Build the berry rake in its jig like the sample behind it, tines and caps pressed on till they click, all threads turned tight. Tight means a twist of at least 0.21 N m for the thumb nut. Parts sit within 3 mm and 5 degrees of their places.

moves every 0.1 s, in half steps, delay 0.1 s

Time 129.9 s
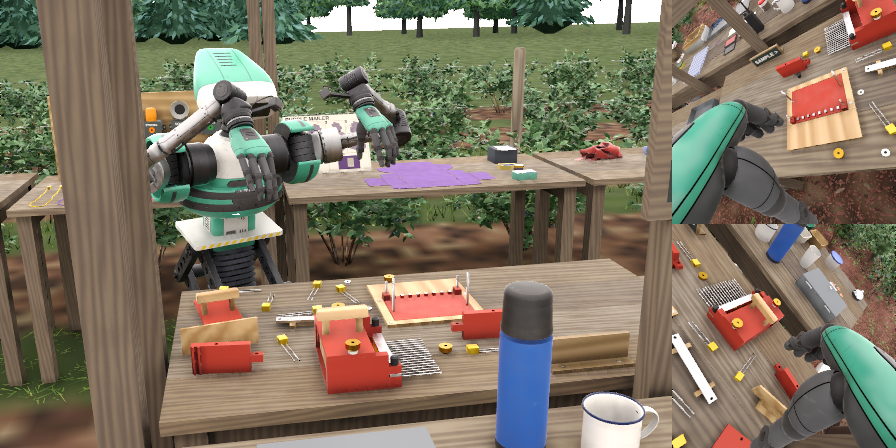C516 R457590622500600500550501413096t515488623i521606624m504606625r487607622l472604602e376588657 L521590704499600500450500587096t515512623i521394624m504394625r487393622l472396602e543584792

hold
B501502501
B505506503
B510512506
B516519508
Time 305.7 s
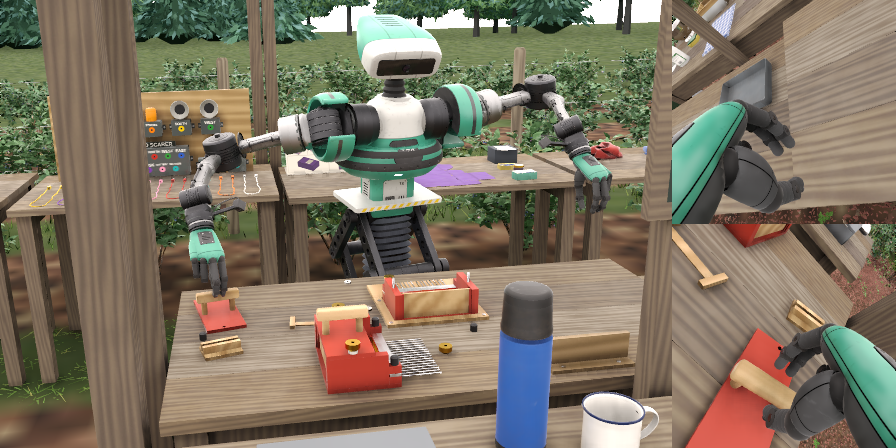C516 R426651637500600500535500406041t515519624i524574625m506574625r490540566l478539559e418590741 L666626705500600500455500589032t515477624i524430626m506430625r490460566l479461559e660561811

hold
hold
R502508502t500505500i500495500m500495500
R502516502t500511500i500489500m500489500
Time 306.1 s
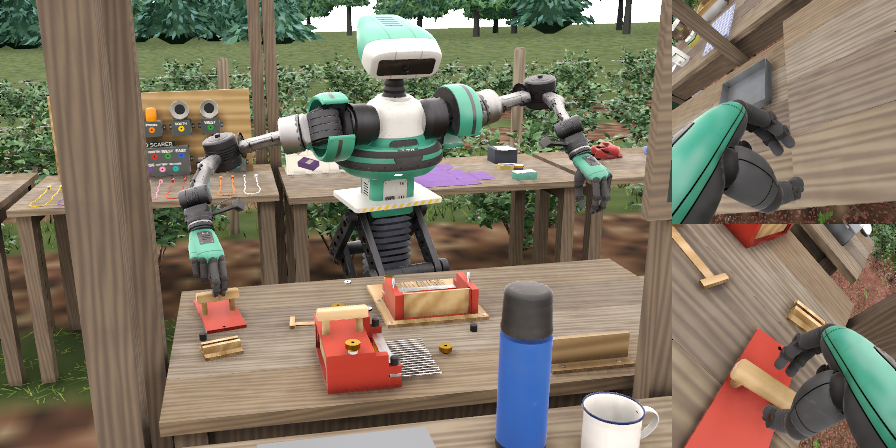C516 R426652637500600500536500407039t515520624i524573625m506573625r490540566l478539559e418590741 L666626705500600500455500589032t515477624i524430626m506430625r490460566l479461559e660561811

R502520502t500511500i500488500m500488500
R500516500t500510500i500490500m500490500
R500510500t500503500i500499500
Rt500503499i499497499m500498499
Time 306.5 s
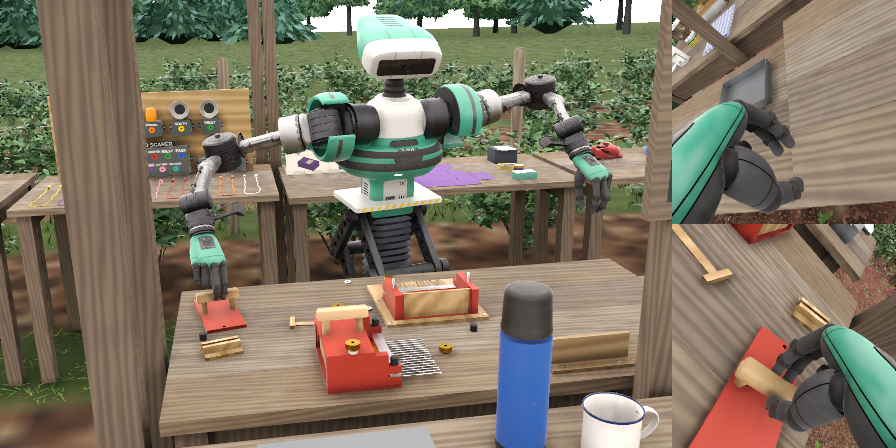C516 R427655637500600500536500407020t515529625i524564626m506563626r490540566l478539559e418590740 L666626705500600500455500589032t515477624i524430626m506430625r490460566l479461559e660561811

Rt501514495i498493497m500494496r500500498l501500498
Rt503524491i498487496m500489494r500500497
Rt503526490i498487495m499488494l501500497
Rt503526490i498486495m499487494r500500497
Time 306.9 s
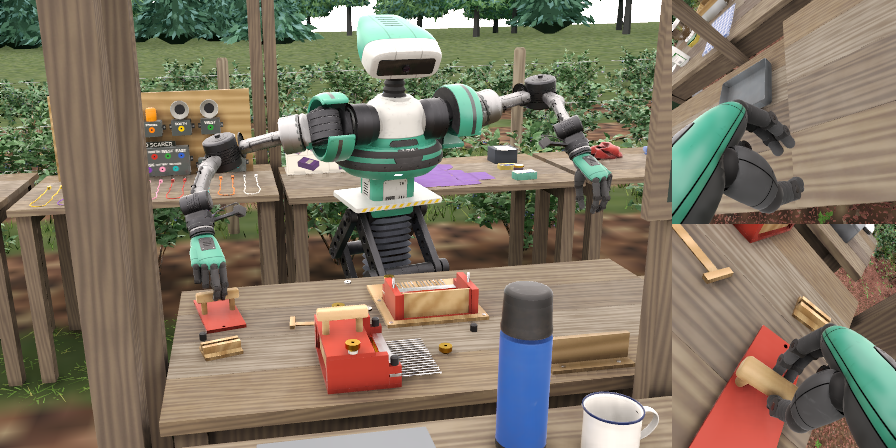C516 R426655637500600500536500407017t515531624i523562625m506562625r490540563l479539557e418590740 L666626705500600500455500589032t515477624i524430626m506430625r490460566l479461559e660561811

Rr500500497l500500498
Rm500487495l500500498
Rr500500497l500500498
hold
Rr500501497l500501498
R504484499500502500500
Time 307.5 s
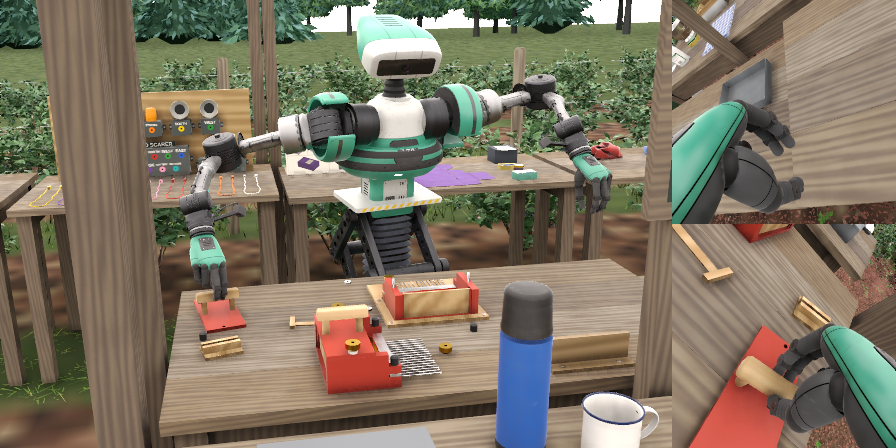C516 R426655637500600500536500407016t515531624i523562625m507562625r490540559l479540554e418590740 L666626705500600500455500589032t515477624i524430626m506430625r490460566l479461559e660561811

R512460500500506500500
R540438499500516500500r499501498l500501498
R578432498500530500500e497486510
R612438496500544500500e498486496
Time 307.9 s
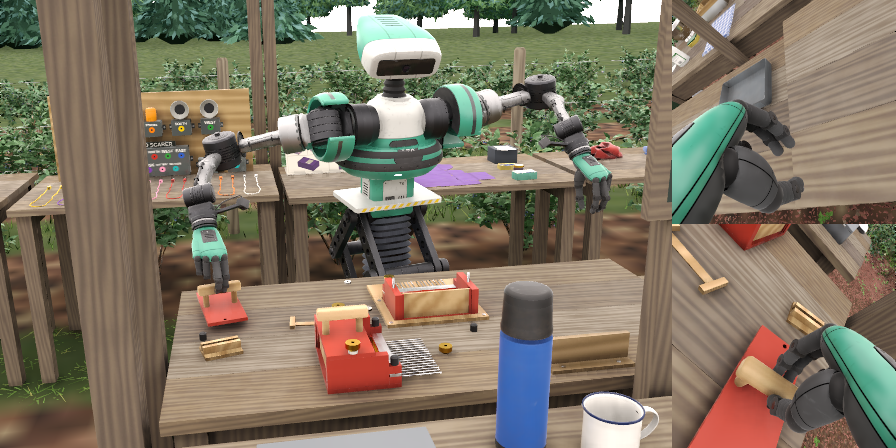C516 R431647637500600500529500404016t515531624i523562625m507562625r490541557l478541552e418588742 L666626705500600500455500589032t515477624i524430626m506430625r490460566l479461559e660561811

R628452494500552500500r500502499e499488474
R634466493500556500500e501482443
R636474491500556500500e507476412
R636476493500556498500
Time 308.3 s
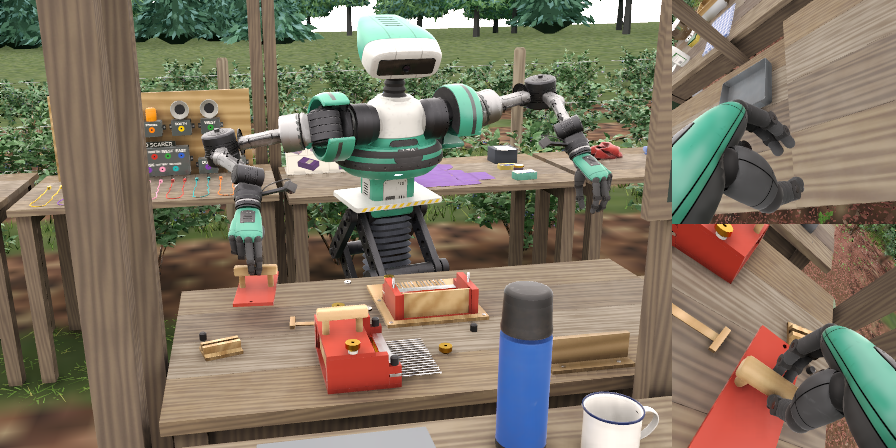C516 R457638636499600500494500400016t515531624i523562625m507562625r490543556l478541551e418584732 L666626705500600500455500589032t515477624i524430626m506430625r490460566l479461559e660561811

R636474493500556498500
R636474493500556498500
R636474493500556500500
R636476493500556500500e609432345
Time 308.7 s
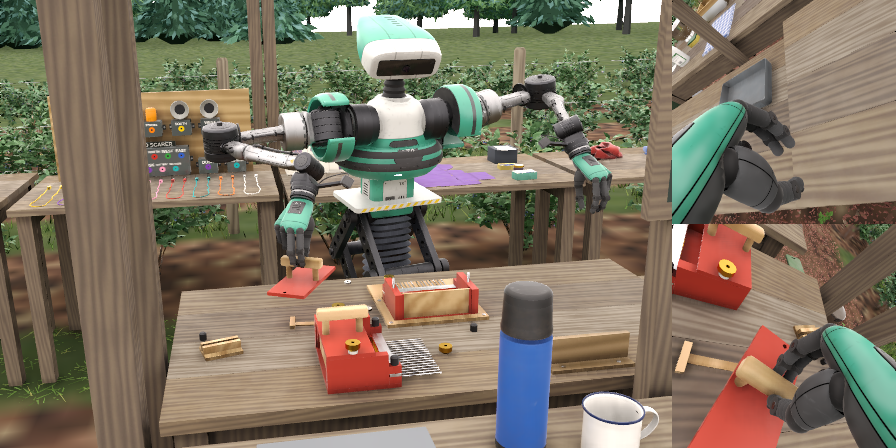C516 R483634634500600500458500409016t515531624i523562625m507562625r490543556l478541551e428574704 L666626705500600500455500589032t515477624i524430626m506430625r490460566l479461559e660561811

R638476494500556500500e632434362
R638474494500556500500e646444380
R638474494500556500500e657462401
R638474494500554498500e660476423
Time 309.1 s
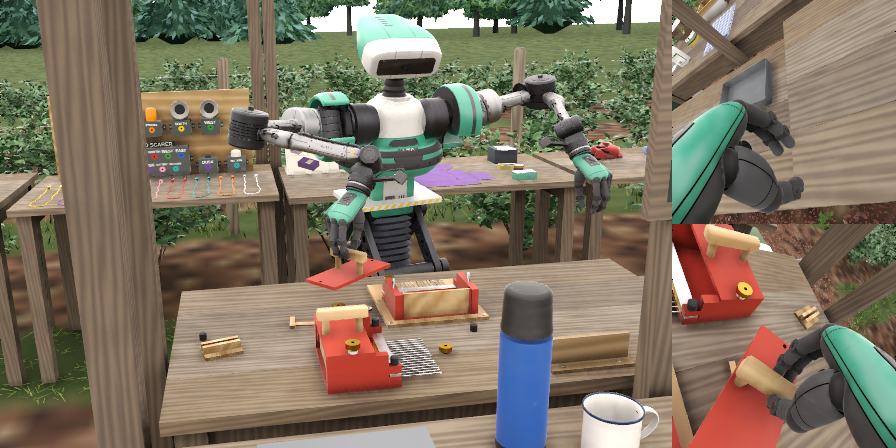C516 R514628632499600500423499436016t515531624i523562625m507562625r490543556l478541551e456563679 L666626705500600500455500589032t515477624i524430626m506430625r490460566l479461559e660561811

R639476496500554498500e669472448
R637482497500554500500e676466469 Le500500500
R636488495500554500500e682468491
R614508495500544500500e652496503
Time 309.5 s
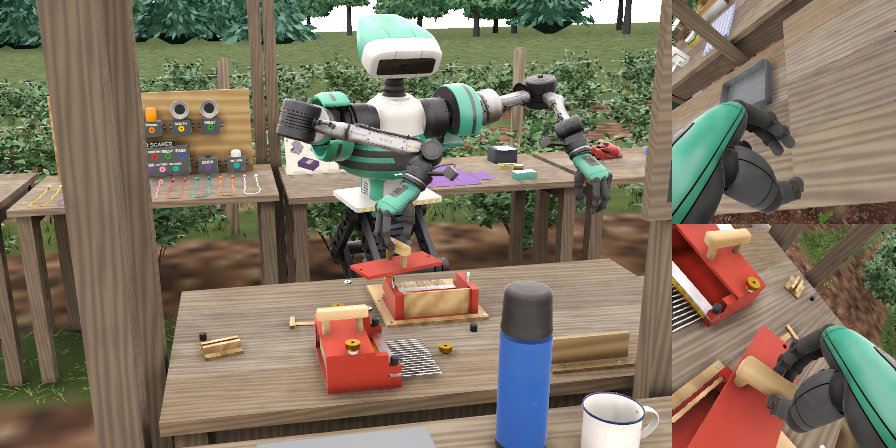C516 R541625631499600501405499469016t515531624i523562625m507562625r490543556l478541551e491558672 L666626705500600500455500589032t515477624i524430626m506430625r490460566l479461559e660561811

R578528498500528498500e598520506
R536538499500514498500t502526490i499487496e549528502
R510522499
hold
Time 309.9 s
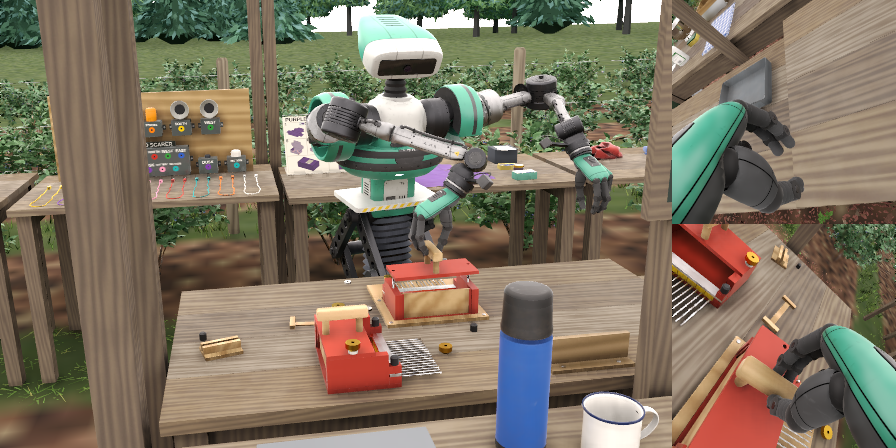C516 R552630631499600501402500483016t515531624i524562625m507562625r490543556l478541551e505561673 L666626705500600500455500589032t515477624i524430626m506430625r490460566l479461559e660561811

hold
hold
hold
hold
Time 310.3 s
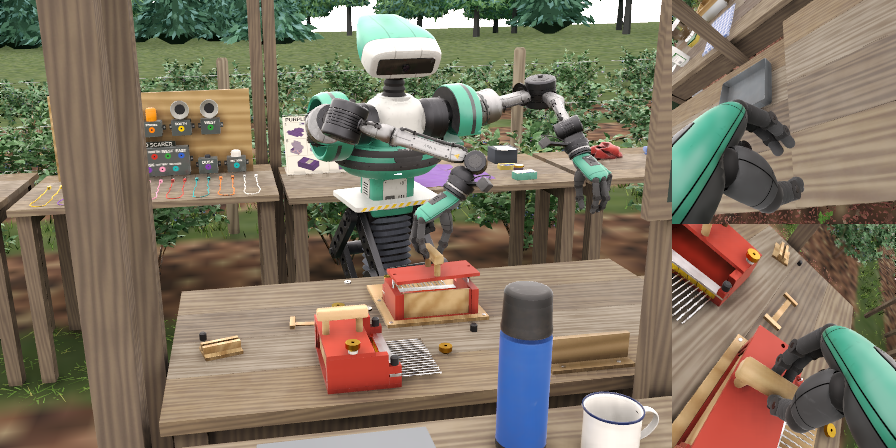C516 R551630631500600500402500482016t515531624i524562625m507562625r490543556l478541551e505561673 L666626705500600500455500589032t515477624i524430626m506430625r490460566l479461559e660561811

R498500500500504502500
R500500500501508504500
Rt503526490m498486493
R502502500500502502500
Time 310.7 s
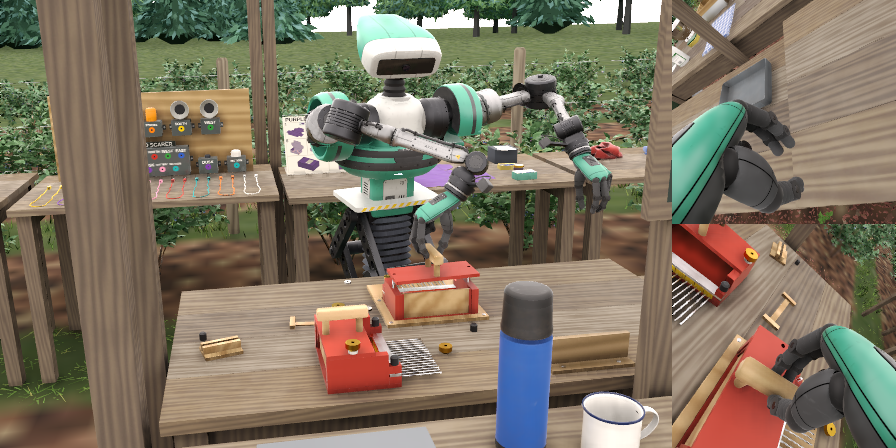C516 R551631631498600501401498486016t515531624i524562625m507562625r490543556l478541551e506562673 L666626705500600500455500589032t515477624i524430626m506430625r490460566l479461559e660561811

R500506500
R498508502
R498508502
R498508500
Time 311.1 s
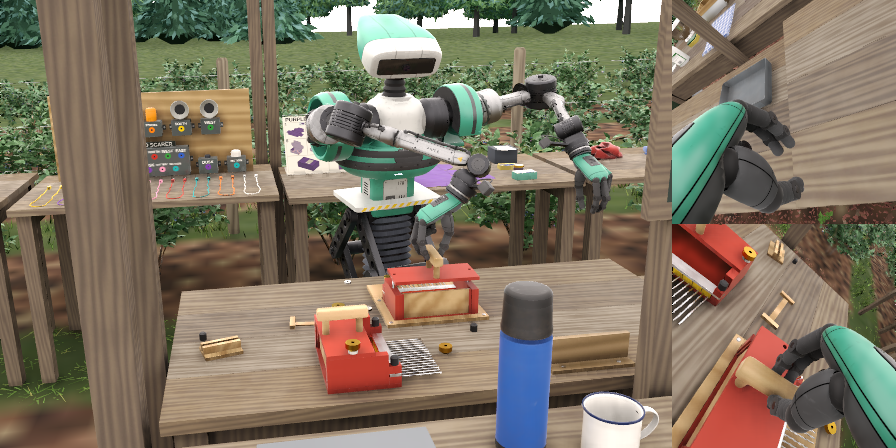C516 R551632631498600501401498486016t515531624i524562625m506562625r490543556l478541551e507563673 L666626705500600500455500589032t515477624i524430626m506430625r490460566l479461559e660561811

R500506500
hold
hold
hold
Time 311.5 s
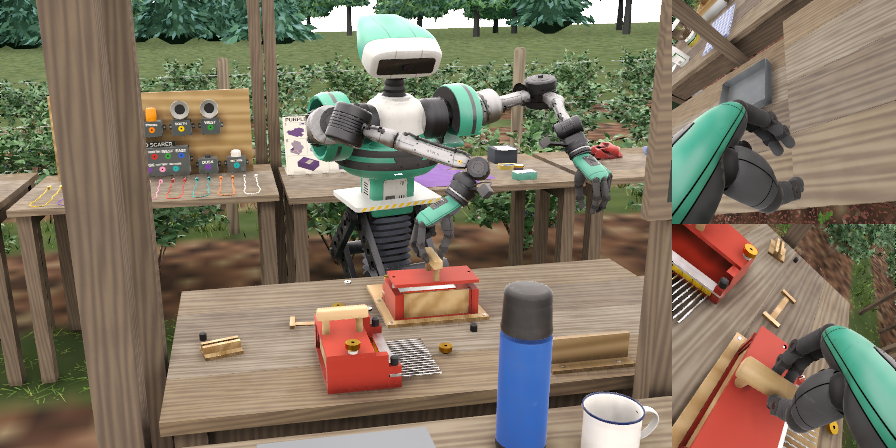C516 R551633631498600501401498486016t515531624i524562625m505562625r490543556l478541551e507563673 L666626705500600500455500589032t515477624i524430626m506430625r490460566l479461559e660561811

hold
R500514500
R500526500
R500528500
R500514500m500487494
hold
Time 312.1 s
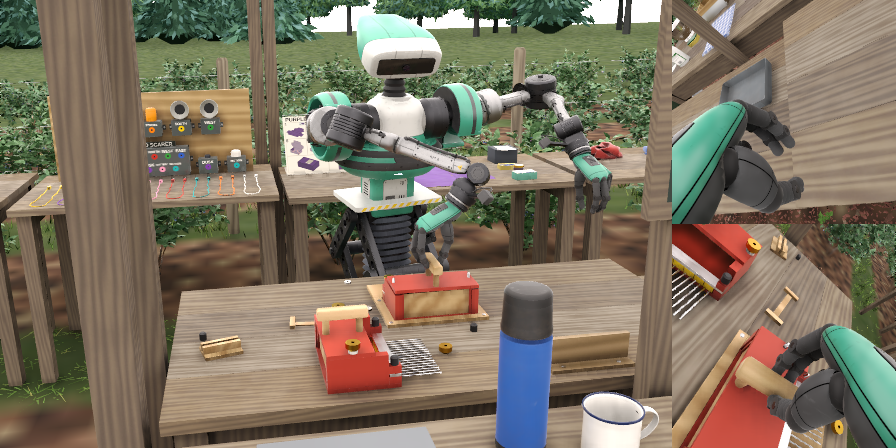C516 R551637631498600501401498486016t515531624i524562625m506562625r490543556l478541551e507566673 L666626705500600500455500589032t515477624i524430626m506430625r490460566l479461559e660561811

R500502500
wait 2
R500500500t502513496i499493498m499493497
Rt500499500i500499500m500499500
R500498500i500501500m500501500
Rt500499500i500502500m500502500
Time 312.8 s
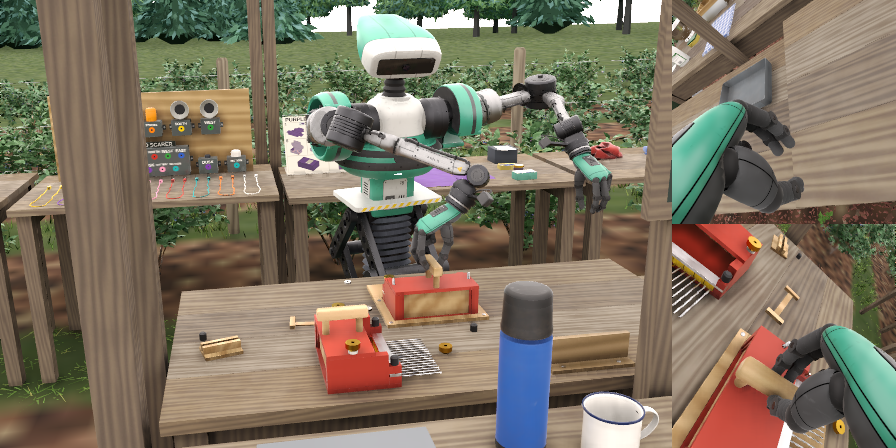C516 R551637631498600501401498486019t515529624i524563626m506563625r490543556l478541551e507566672 L666626705500600500455500589032t515477624i524430626m506430625r490460566l479461559e660561811

R500494500t500499500i500502500m500502500
R500486500t500498500i500503500m500502500
R500468500t500492500i500508500m500508500r500498504l500500502
R500454500i500508500m500508500l500499503
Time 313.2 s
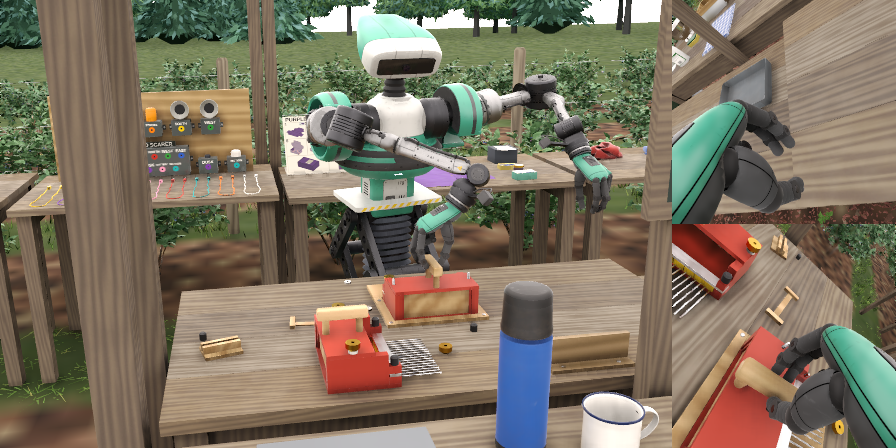C516 R552635631498600501401498486026t515526624i524567626m506567625r490543556l478541551e507564673 L666626705500600500455500589032t515477624i524430626m506430625r490460566l479461559e660561811

R498446500i499506500m500507500r500498507l501498506e495466505
R498448500r500500504l500499503e499464506
R500466500r500500504e501474506
Rr500500502l500500502
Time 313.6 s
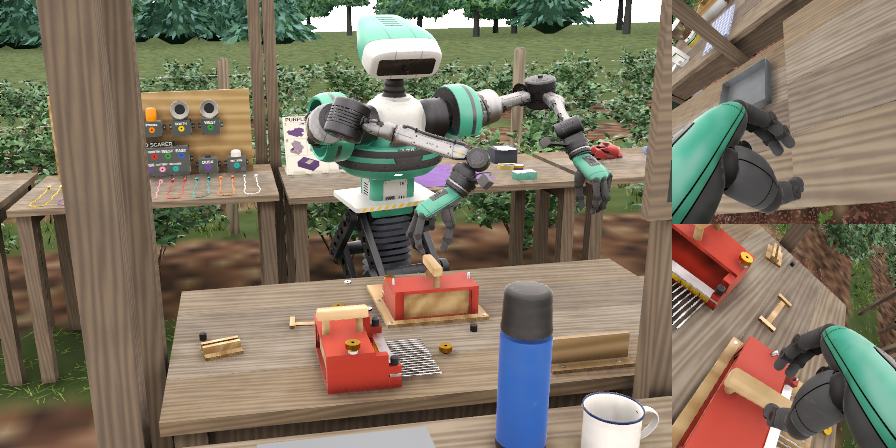C516 R551625631498600501401498486038t515520624i524573626m506573625r490541563l478540556e506558674 L666626705500600500455500589032t515477624i524430626m506430625r490460566l479461559e660561811

Rr500500502
Rr500500502
Rl501500502
Rt500499500i500502500m500499500
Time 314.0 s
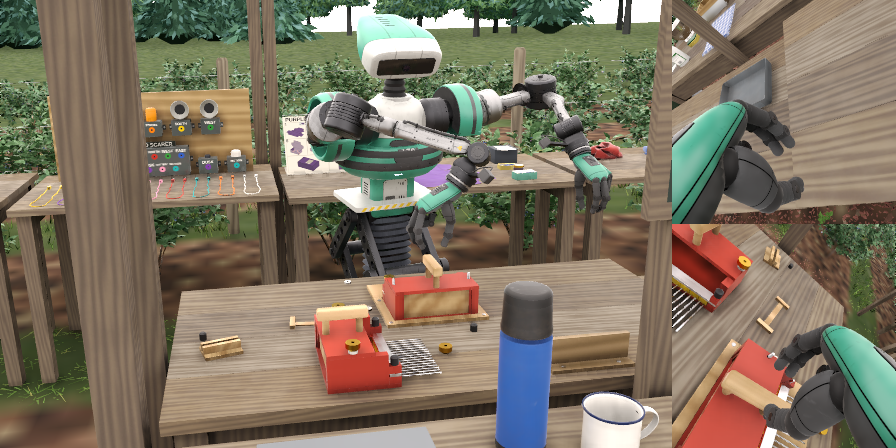C516 R551625631498600501401498486038t515520624i523573626m506573625r490541565l479539558e506558674 L666626705500600500455500589032t515477624i524430626m506430625r490460566l479461559e660561811

Rt500493502i499510502m499490495l500500501
Rt500481502i496521501m499478479r500499500
Rt500473500i493527499m500472460
Rt501475497i494522496m501481456r500499501
Ri495513497m501493471l501500501
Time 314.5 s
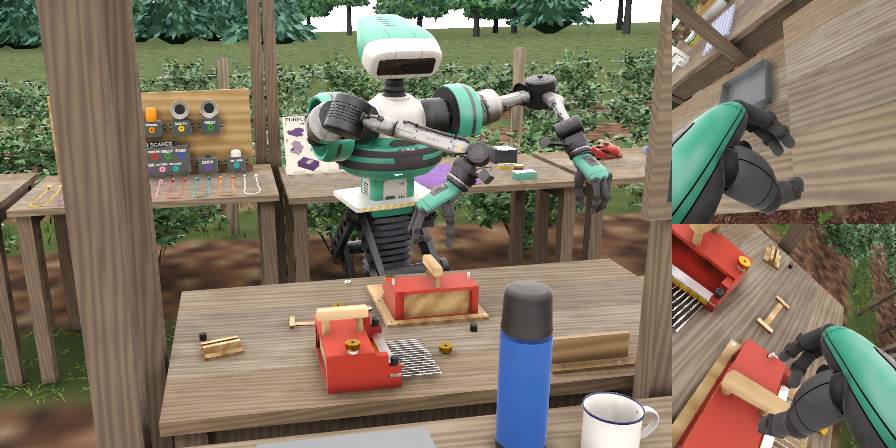C516 R551625631498600501401498486063t515494625i517601625m506544587r490540566l478539559e506558674 L666626705500600500455500589032t515477624i524430626m506430625r490460566l479461559e660561811

Rm501499490
Rm500500497
hold
hold
hold
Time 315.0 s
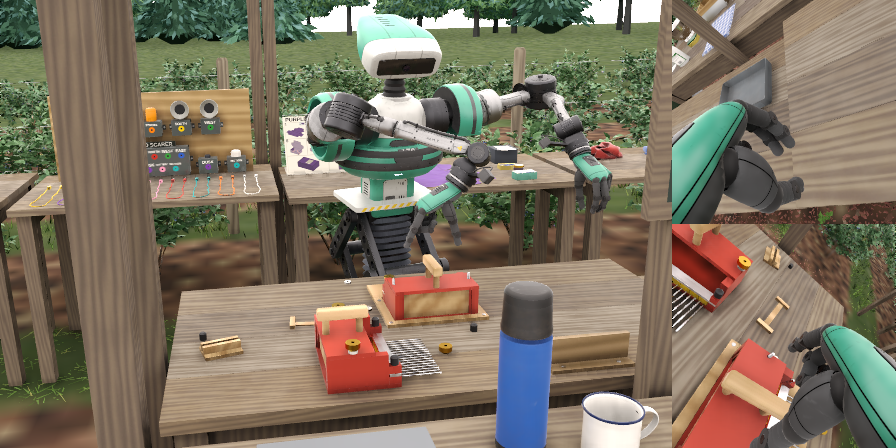C516 R551625631498600501401498486072t515488623i515606623m506544575r490540566l479539560e506558674 L666626705500600500455500589032t515477624i524430626m506430625r490460566l479461559e660561811

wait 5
R503486496500488500500t500509502i500491502
R509474489500474500500t500514502i500485502
R516476480500454498500t500516501i500483501
R519490475502438498500t500512500i500488500
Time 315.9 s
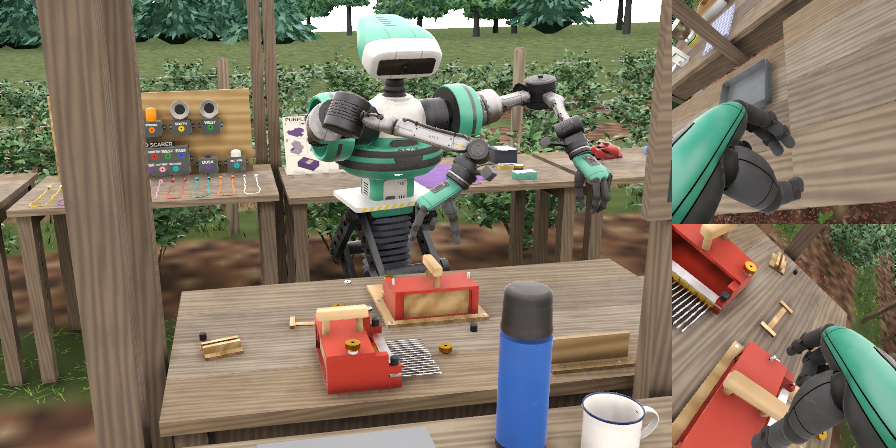C516 R553622629498600501403498475057t516498625i515594626m506544575r490540566l479539560e505556674 L666626705500600500455500589032t515477624i524430626m506430625r490460566l479461559e660561811

R522502471502428500500t500510500i500488500
R524506469500426500500t499512500i500487500e474484501
R524508469500426498500t500513500i500488500e470486500
R524510471500426498500t500511500i500495500e466490498
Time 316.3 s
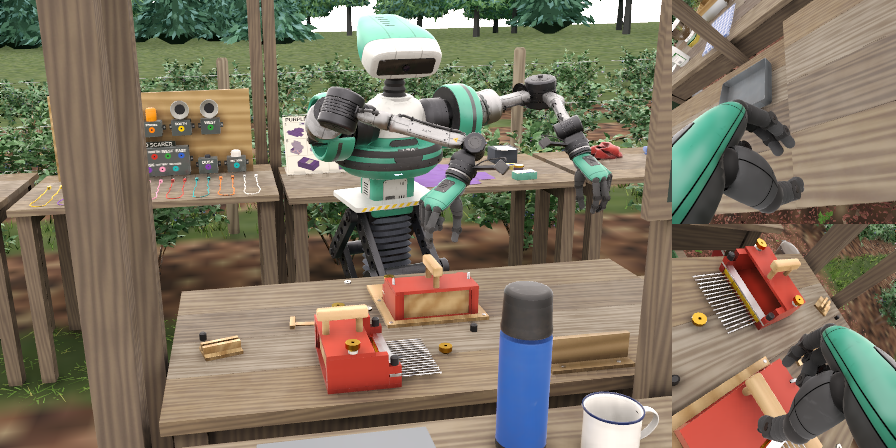C516 R557623623498600501427499432034t515512625i515578625m506544575r490540566l479539560e500553674 L666626705500600500455500589032t515477624i524430626m506430625r490460566l479461559e660561811

R522510471500424498500t500508500i500495500
R522512469500424498500t500500499i500495500m500500499r500500499
R522516469500426498500t500509498i501485497m500500497r500500497l500500498
R524518469500426498500t500500499i500499500m500501500r500500499l500499500e463516495
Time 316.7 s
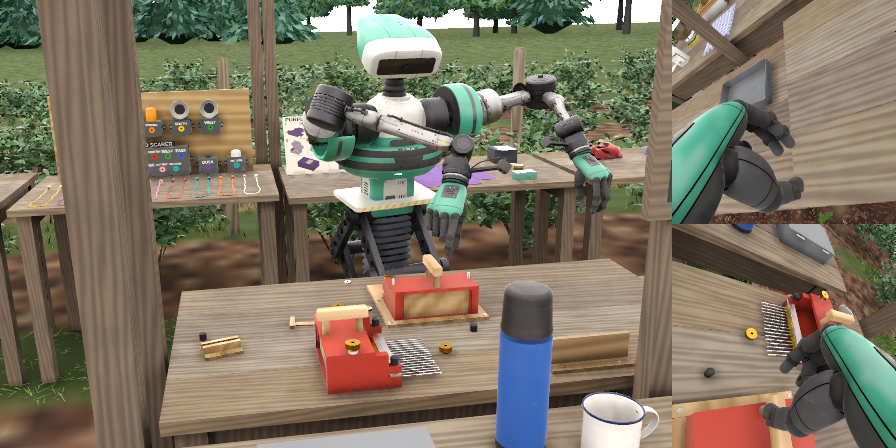C516 R562625616498600501476500403020t515521624i515569625m506543573r490540566l479539559e493554673 L666626705500600500455500589032t515477624i524430626m506430625r490460566l479461559e660561811

R526520468500424498500t501511498i501492498m500500499r500500499l500500499e469514496
R524524469500424498500t500498501i499506501m500500502r500500501l500500501
R524528469499426496500r500500501
R522540471501428496500
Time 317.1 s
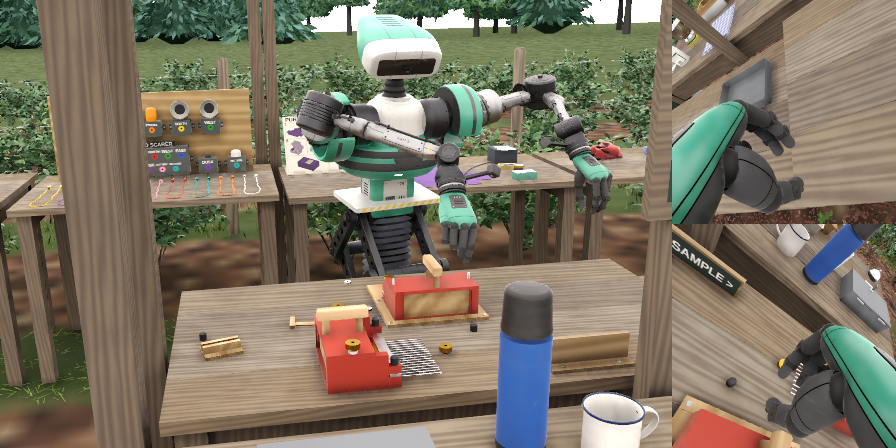C516 R567629611498600500522500402015t515526623i516567624m506543574r490540565l479539559e488559672 L666626705500600500455500589032t515477624i524430626m506430625r490460566l479461559e660561811

R520564471502434498500
R517590476500444498500
R512612486499466496500e519566493
R505618495e524560497
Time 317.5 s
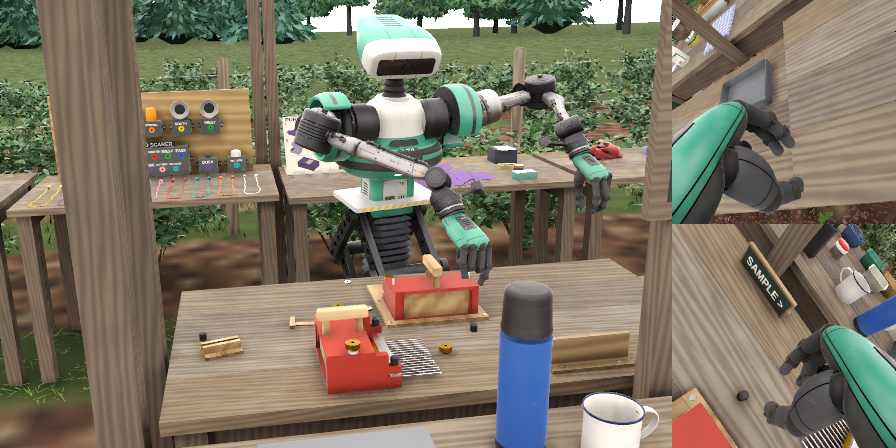C516 R571643606499600500560501420020t515523624i515571625m506543574r490540566l479539560e489571670 L666626705500600500455500589032t515477624i524430626m506430625r490460566l479461559e660561811

R500602500500498498500e524550499
R500576500
R498540500
R500516500
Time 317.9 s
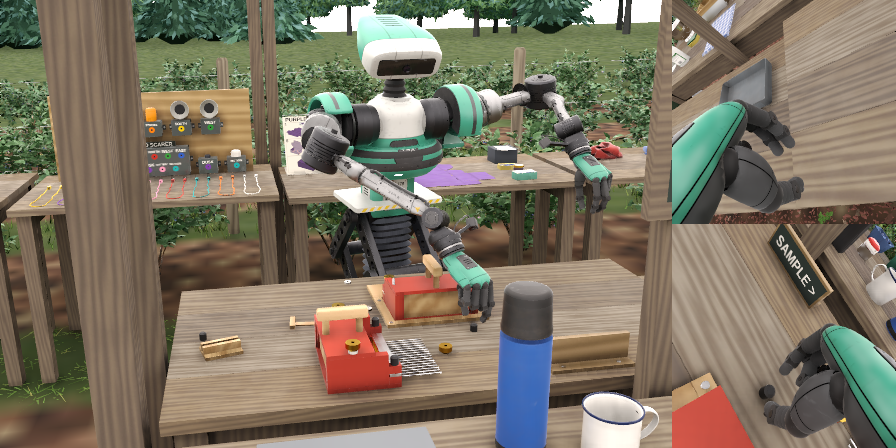C516 R571661605500600500562500422020t515523624i515571625m506543574r490540566l479539560e493580670 L666626705500600500455500589032t515477624i524430626m506430625r490460566l479461559e660561811

hold
hold
hold
R500504500t500505500i500496500
R498510498
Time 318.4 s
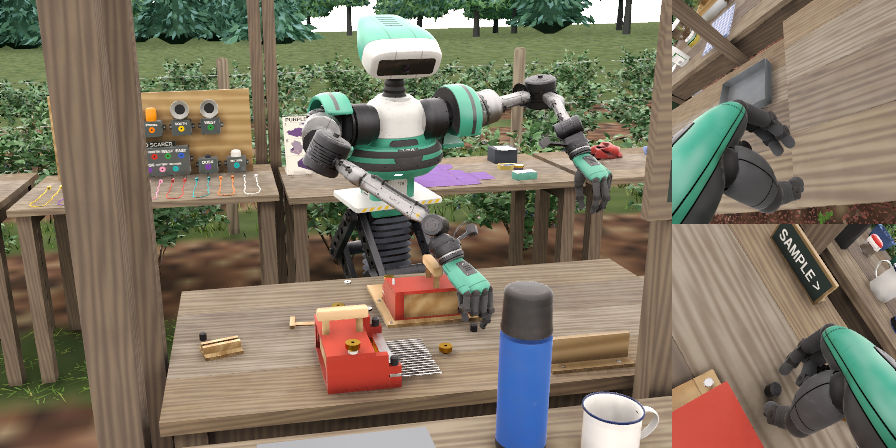C516 R571662605500600500562500422019t515523624i515570625m506543574r490540566l479539560e493580670 L666626705500600500455500589032t515477624i524430626m506430625r490460566l479461559e660561811

R498514498t500505500
R500510498t500504500i500496500
R500506500t500504500i500496500
Rt500504500
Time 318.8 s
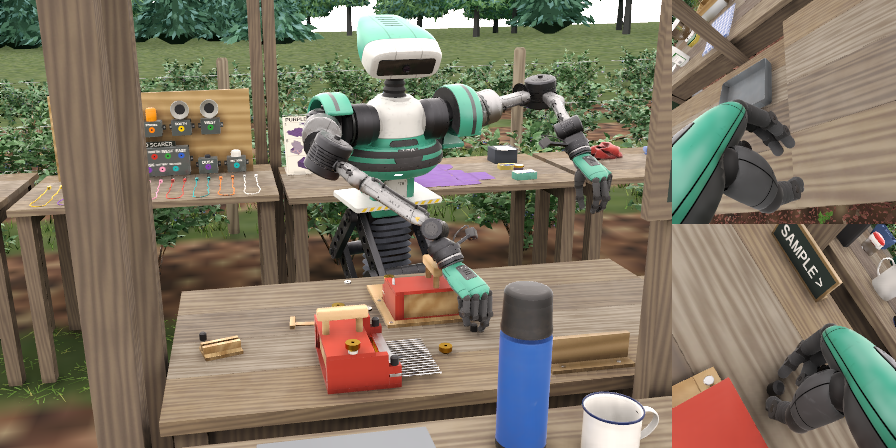C516 R571664605500600500562500422010t515529624i515566625m506543574r490540566l479539560e494581670 L666626705500600500455500589032t515477624i524430626m506430625r490460566l479461559e660561811

Rt500504500i500496500
Rt500504500i500496500
Rt499504500i500496500
Rt500504500i501496500
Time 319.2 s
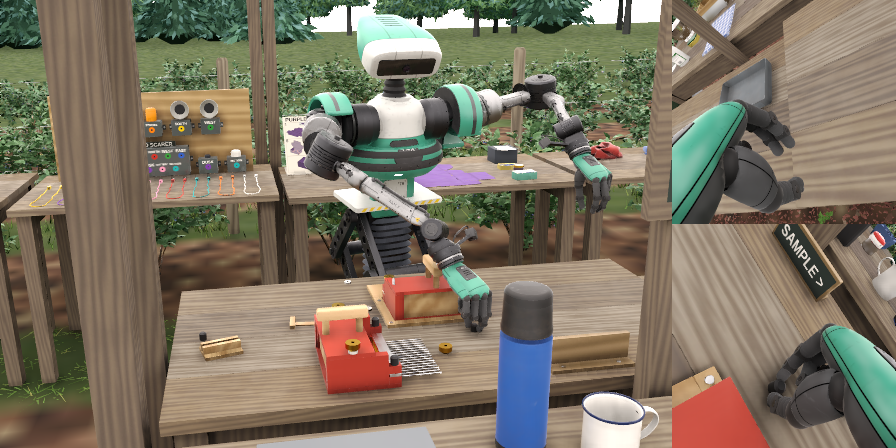C516 R571665605500600500562500422005t515533624i515562625m506543574r490540566l479539560e494581670 L666626705500600500455500589032t515477624i524430626m506430625r490460566l479461559e660561811

Rt500503499i500497499
Rt501507497i501492497m500500497r500501498l500500498
Rt502512496i502488496r500500497l501500497
Rm500500497
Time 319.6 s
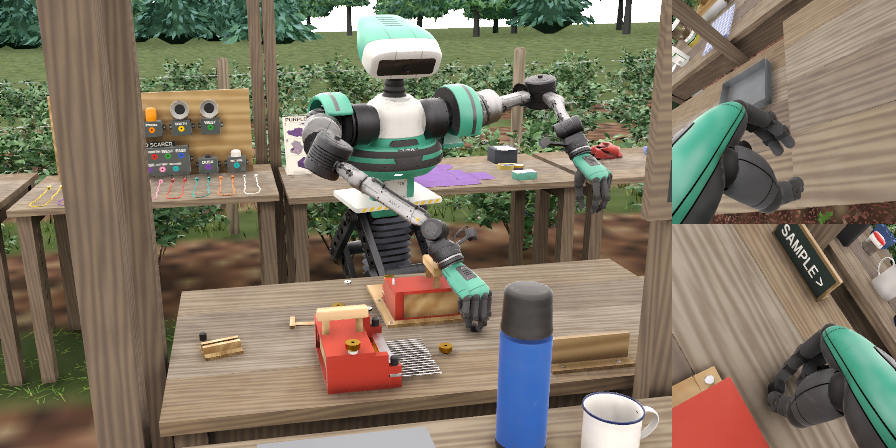C516 R571665605500600500562500422003t515534624i516560625m506544572r490540564l479539557e494581670 L666626705500600500455500589032t515477624i524430626m506430625r490460566l479461559e660561811

Rm500500497r500500497l501501497
R500486500m500500497r500500497
R500460500m500500497l500500498
R500426502m500500497r500500497l500500498
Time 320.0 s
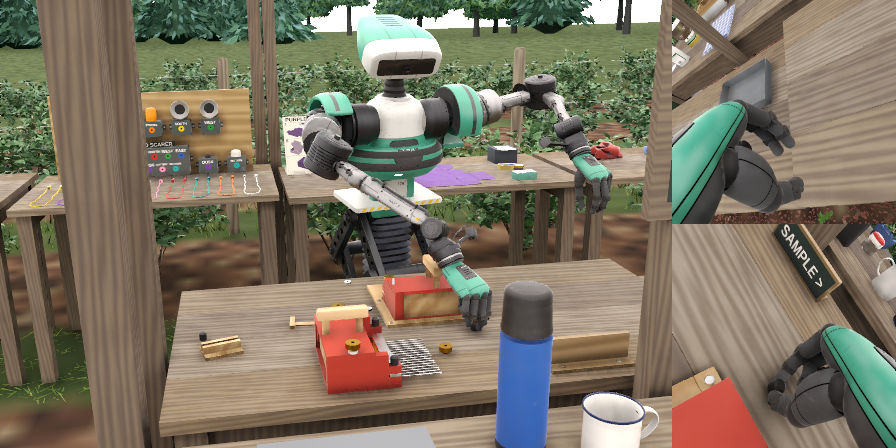C516 R571662605500600500562500422003t515535624i516560625m506544569r490540561l479540555e493580670 L666626705500600500455500589032t515477624i524430626m506430625r490460566l479461559e660561811

R499396506500498500500e470442500
R498392531500486500500m500500497r500501497l500501498e458438501
R498406567500470500500e440446506
R497436601500454500500m500500497l500501498e431464509
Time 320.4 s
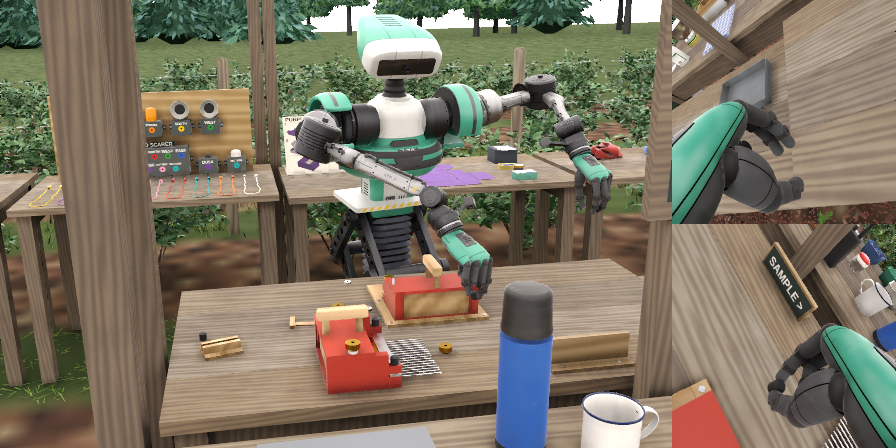C516 R571642611500600499569499428003t515535624i516560625m506544566r490541558l479541553e484569670 L666626705500600500455500589032t515477624i524430626m506430625r490460566l479461559e660561811

R497460619500446502500r499501499e429478513
R496482628500440502500e439494512
R497498631502440502500m500501498r499501499l500501499e451504510
R496516628502442500500e461510509
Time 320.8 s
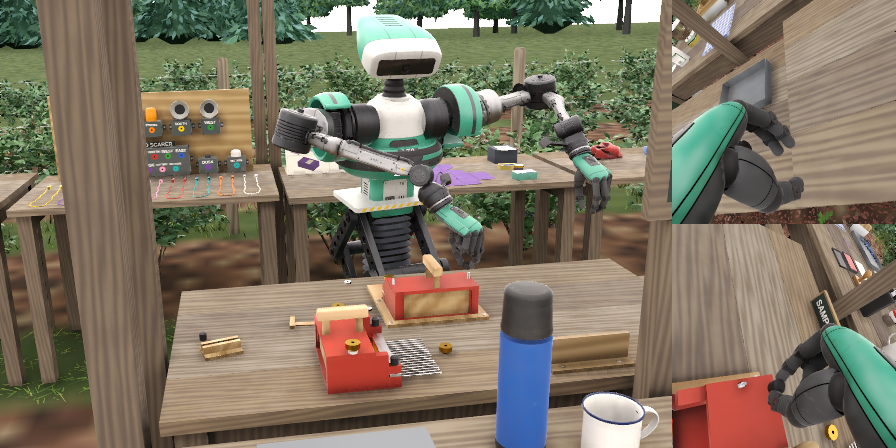C516 R570637635500600498591500459003t515535624i516560625m507544564r490542557l478541551e472566673 L666626705500600500455500589032t515477624i524430626m506430625r490460566l479461559e660561811

R497536619502446500500e474518505
R498554595502456500500r500501499
R499562557502472502500
R499548524
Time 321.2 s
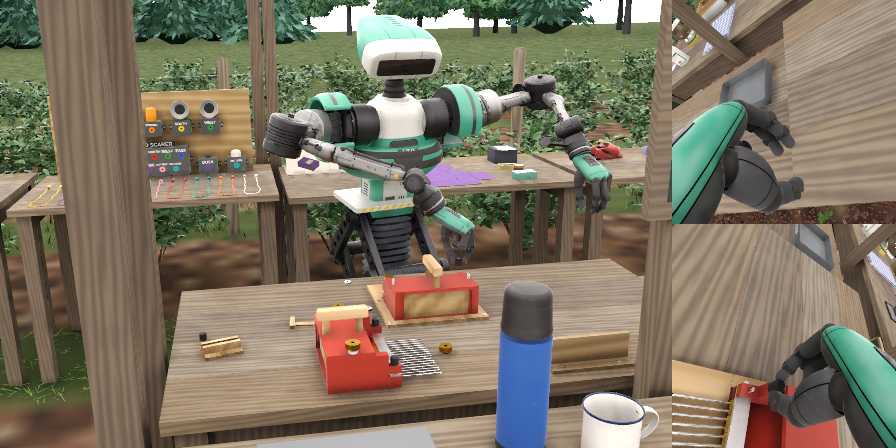C516 R570646654500600499599500487003t515535624i516560625m507545562r490542556l478542551e469570673 L666626705500600500455500589032t515477624i524430626m506430625r490460566l479461559e660561811

R499528506
hold
R500500500
hold
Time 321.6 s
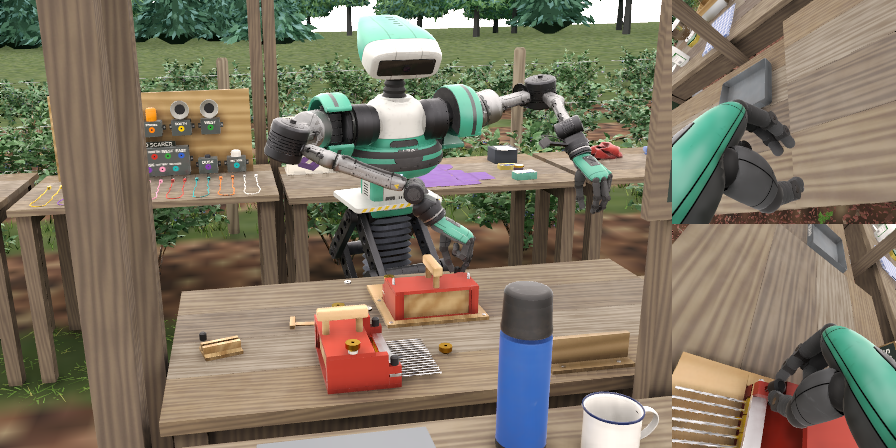C516 R570649655500600499599500488003t515535624i516560625m507545562r490543556l478542551e469572673 L666626705500600500455500589032t515477624i524430626m506430625r490460566l479461559e660561811

hold
hold
R500502500499500496500
R500504500
R500508500501500496500
